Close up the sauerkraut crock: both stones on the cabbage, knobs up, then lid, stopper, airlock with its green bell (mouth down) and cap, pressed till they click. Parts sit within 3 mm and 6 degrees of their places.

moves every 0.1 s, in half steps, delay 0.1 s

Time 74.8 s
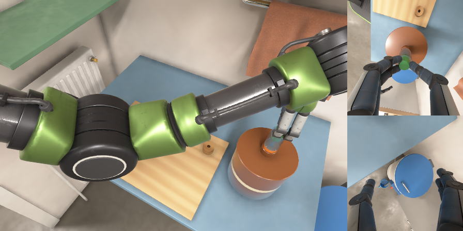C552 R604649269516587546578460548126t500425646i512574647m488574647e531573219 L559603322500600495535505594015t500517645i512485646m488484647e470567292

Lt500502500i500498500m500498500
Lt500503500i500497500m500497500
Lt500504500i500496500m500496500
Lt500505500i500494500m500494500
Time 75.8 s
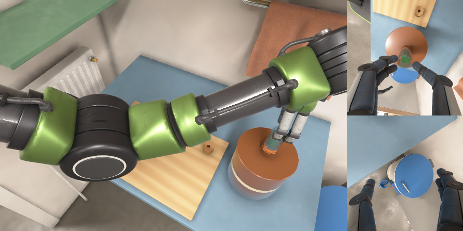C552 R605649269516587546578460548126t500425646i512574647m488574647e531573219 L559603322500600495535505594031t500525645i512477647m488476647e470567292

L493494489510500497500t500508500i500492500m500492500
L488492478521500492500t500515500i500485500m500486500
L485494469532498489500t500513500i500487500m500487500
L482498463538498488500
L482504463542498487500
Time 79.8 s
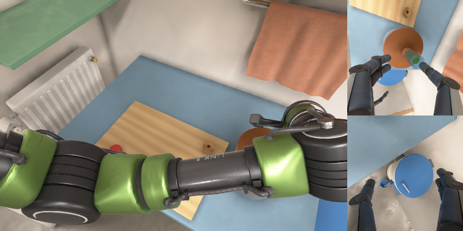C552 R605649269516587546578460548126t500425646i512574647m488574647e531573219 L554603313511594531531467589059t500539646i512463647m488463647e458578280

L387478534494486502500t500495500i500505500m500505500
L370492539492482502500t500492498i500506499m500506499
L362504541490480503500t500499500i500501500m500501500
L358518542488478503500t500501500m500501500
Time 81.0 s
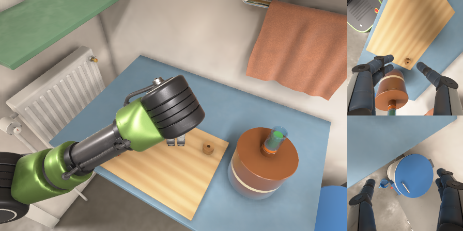C552 R604649269516587546578460548126t500425646i512574647m488574647e531573219 L494616331500599515499485599048t500533645i512468646m488468646e416594283

L376576533487474499500
L378580532487474499500
L382582531487474499500
L384586531489476499500
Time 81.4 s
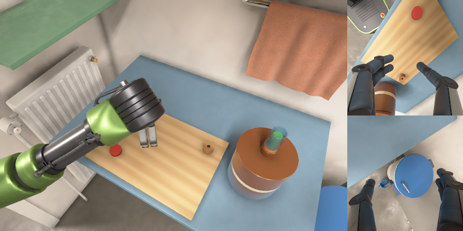C552 R604649269516587546578460548126t500425646i512574647m488574647e531573219 L475628336499600508485492599048t500533645i512468646m488468646e402595279

L386590530489478499500
L390594529491478498500
L393594526491480498500
L403590524493482498500
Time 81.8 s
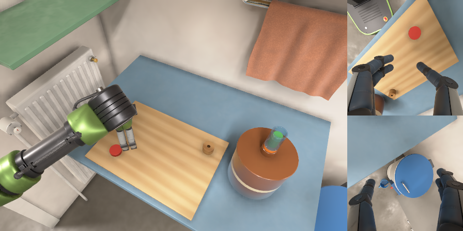C552 R604649269516587546578460548126t500425646i512574647m488574647e531573219 L458643341500600502473498596048t500533645i512468646m488468646e394594272

L416582520496486499500
L434570516498490499500
L451556511498492499500
L470536506
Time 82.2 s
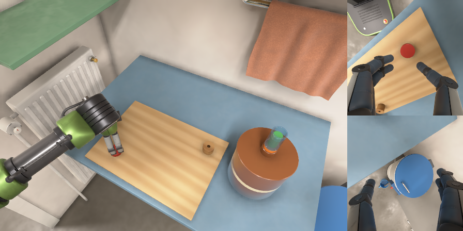C552 R604649269516587546578460548126t500425646i512574647m488574647e531573219 L447655344500600499467501594048t500533645i512468646m488468646e392593267

hold
hold
hold
hold
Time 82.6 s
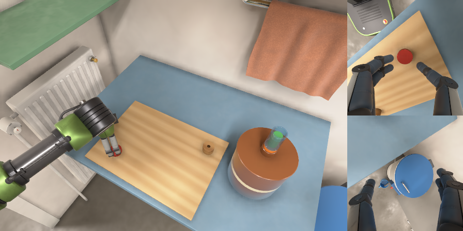C552 R604649269516587546578460548126t500425646i512574647m488574647e531573219 L445657344501600499466501594048t500533645i512468646m488468646e392593266

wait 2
L498512499
L496526499501500502500
L495540497
L498546499
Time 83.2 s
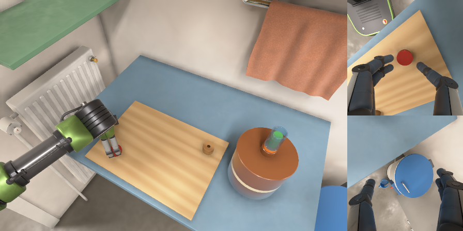C552 R604649269516587546578460548126t500425646i512574647m488574647e531573219 L445660344500600499466501594048t500533645i512468646m488468646e392593266

L498540499
L498532501502502499500t500497500i500504500m500504500
L498522499t500496500i500505500m500505500
Lt500496500
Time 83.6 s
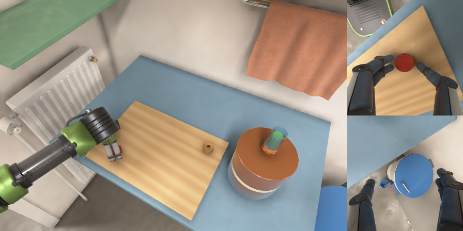C552 R604649269516587546578460548126t500425646i512574647m488574647e531573219 L445666344500600499466501594045t500532645i512470646m488469646e392593267

L498506499t500496500i500505500m500505500
Lt500496500i500505500m500505500
Lt500496500
Lt500501500i500505500m500499500
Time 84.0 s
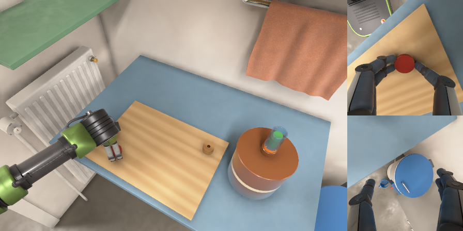C552 R604649269516587546578460548126t500425646i512574647m488574647e531573219 L445667344500600500466500594038t500528645i512473647m488473647e392593267

Lt500498499i500503499m500503499
Lt500492498i500507498m500507498
Lt500485496i500511497m500511497
Li500512497m500512497
Lt500486496
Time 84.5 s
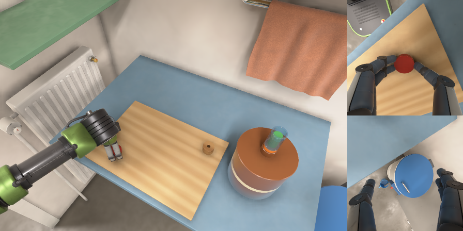C552 R604649269516587546578460548126t500425646i512574647m488574647e531573219 L445667344500600499466501594035t500526645i512474646m488473646e392593267

Li500512497m500513497
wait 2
L512476497
L528448495500502500500
L553418490500504500500
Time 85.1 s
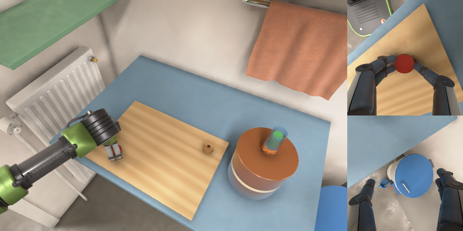C552 R604649269516587546578460548126t500425646i512574647m488574647e531573219 L447664344500600500467500594035t500526645i512474646m488474646e392593267

L573400487500506500500
L589390483500508500500
L598388480500510500500
L604390479498512501500
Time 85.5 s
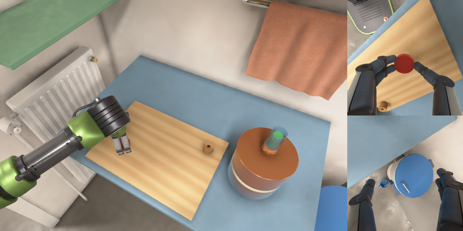C552 R604649269516587546578460548126t500425646i512574647m488574647e531573219 L459648342500600500470500595035t500526645i512474646m488474646e395594273

L608392479498512499500
L610396479498512499500
L614400478498512499500
L616404477498512501500
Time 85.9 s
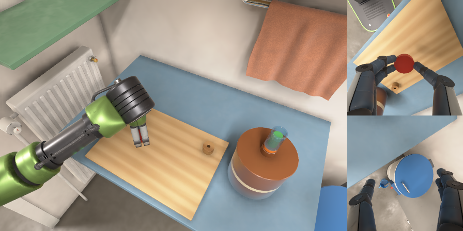C552 R604649269516587546578460548126t500425646i512574647m488574647e531573219 L477632339500600500477500597035t500526645i512474646m488474646e407595281

L620408476500512500500
L622412476500512500500
L625418473500514500500
L627422472498514499500
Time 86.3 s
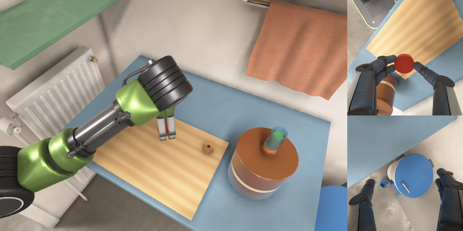C552 R604649269516587546578460548126t500425646i512574647m488574647e531573219 L496618335499600500483500599035t500526645i512474646m488474646e424593287

L629426472498514499500
L633430473499512498500
L635436472500512500500
L637444472500512500500
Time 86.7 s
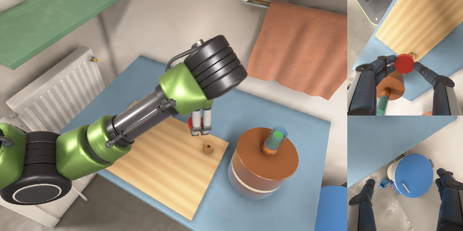C552 R604649269516587546578460548126t500425646i512574647m488574647e531573219 L517607331499600500490500599035t500526645i512474646m488474646e443586291

L639452469499512498500
L641460469499510498500
L641468471499510498500
L633478471499508498500
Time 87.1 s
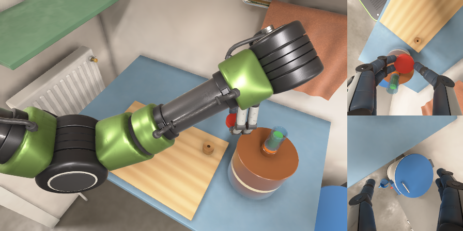C552 R605649269516587546578460548126t500425646i512574647m488574647e531573219 L540601326499600499496501600035t500526645i512474646m488474646e461575292

L619488474499508498500
L596500479
L571506485
L541508489
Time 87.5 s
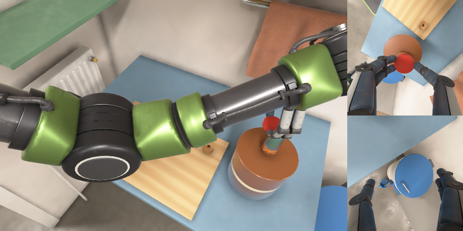C552 R605649269516587546578460548126t500425646i512574647m488574647e531573219 L556600323499600499499501600035t500526645i512474646m488474646e472566291

hold
hold
hold
hold
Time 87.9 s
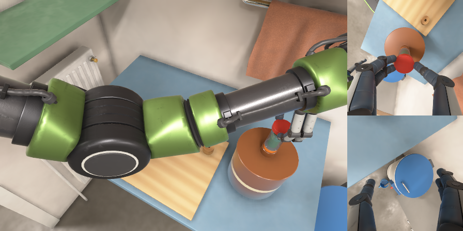C552 R604649269516587546578460548126t500425646i512574647m488574647e531573219 L560601322499600499500501600035t500526645i512474646m488474646e476562291

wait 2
L498502501
L498506501502502499500
L498510499
L498512499
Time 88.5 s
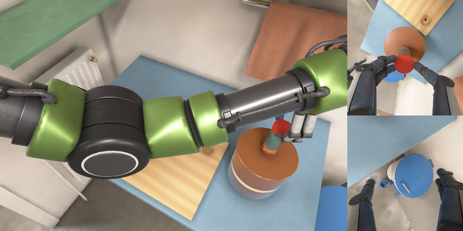C552 R605649269516587546578460548126t500425646i512574647m488574647e531573219 L560602322500600500500500600035t500526645i512474646m488474646e476562291

L496512499
L496514501501500502500
L496514501
L496514501
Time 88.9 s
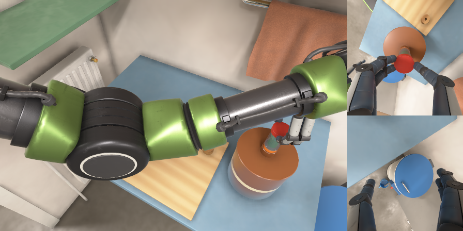C552 R604649269516587546578460548126t500425646i512574647m488574647e531573219 L560604322499600500500500600035t500526645i512474646m488474646e475562291

L496514499
L496514499
L496514499
L496518499
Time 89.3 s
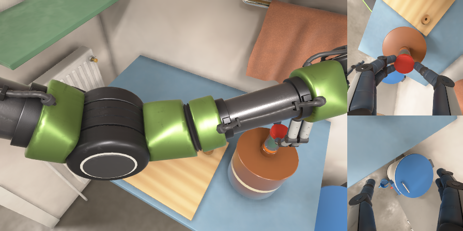C552 R604649269516587546578460548126t500425646i512574647m488574647e531573219 L560606322499600500500500600035t500526645i512474646m488474646e475562291

L496520499
L496524499
L494526500
L498500501500500500500
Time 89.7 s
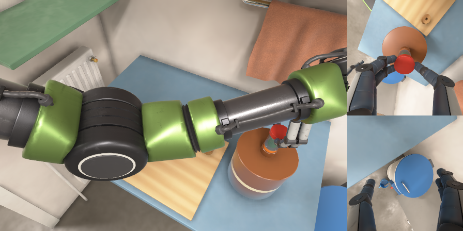C552 R604648269516587546578460548126t500425646i512574647m488574647e531573219 L560607322499600500500500600034t500526644i512475646m488475646e475562291

hold
hold
hold
L496498501
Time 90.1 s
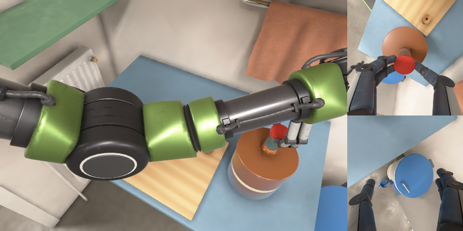C552 R605649269516587546578460548126t500425646i512574647m488574647e531573219 L560607322499600500500500600034t500526644i512474646m488475646e475562291

hold
Lt500490497i500508498m500508498
L496498501t500497499i500503499m500503499
Lt500501500i500499500m500499500
Lt500502500i500498500m500498500
Lt500503500i500497500m500497500
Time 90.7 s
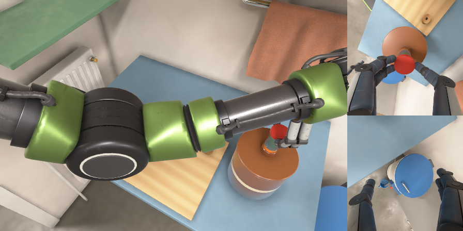C552 R605649269516587546578460548126t500425646i512574647m488574647e531573219 L560607322499600500500500600039t500528645i512472646m488473646e475562291

Lt500504500i500496500m500496500
Lt500504500i500496500m500495500
Lt500503501
L496494499t500502501i500498501m500498501
L495474497t500502501
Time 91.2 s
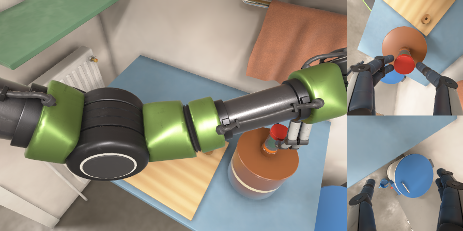C552 R605649269516587546578460548126t500425646i512574647m488574647e531573219 L560607322499600500500500600047t500533645i512468646m488468646e475562290

L492452492t500501500
L481438468
L468438440
L457458414
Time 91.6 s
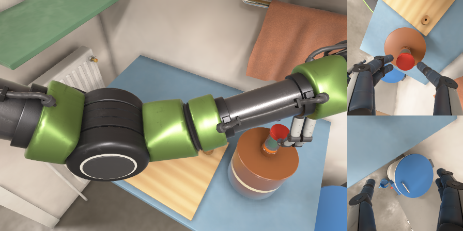C552 R605649269516587546578460548126t500425646i512574647m488574647e531573219 L559600320499600500500500600049t500534645i512467647m488467647e475563289

L451478401
L451498403
L457510414
L464514435
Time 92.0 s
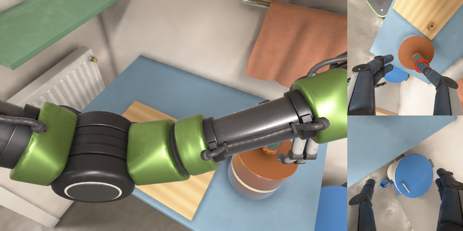C552 R604649269516587546578460548126t500425646i512574647m488574647e531573219 L552597305500600501500499600049t500534645i512467647m488467647e469569282

L473516451
L482510472498500501500
L490506484
hold
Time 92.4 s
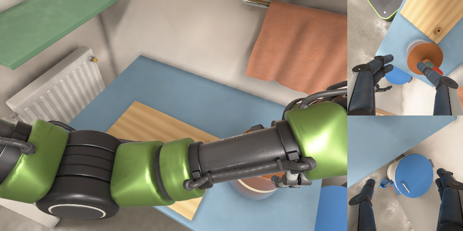C552 R604649269516587546578460548126t500425646i512574647m488574647e531573219 L548599297499600500500500600049t500534645i512467647m488467647e467572279

hold
hold
hold
hold
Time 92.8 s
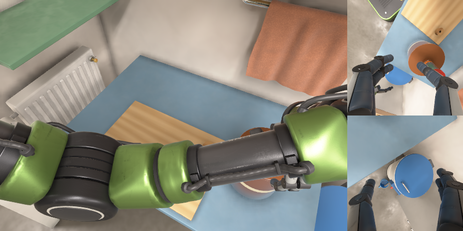C552 R605649269516587546578460548126t500425646i512574647m488574647e531573219 L548599297499600500500500600049t500534645i512467647m488467647e467572279

hold
hold
hold
hold
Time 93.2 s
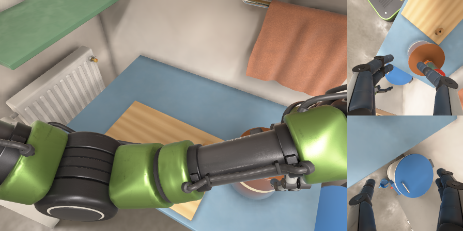C552 R604649269516587546578460548126t500425646i512574647m488574647e531573219 L548599297499600500500500600049t500534645i512467647m488467647e467572279

done
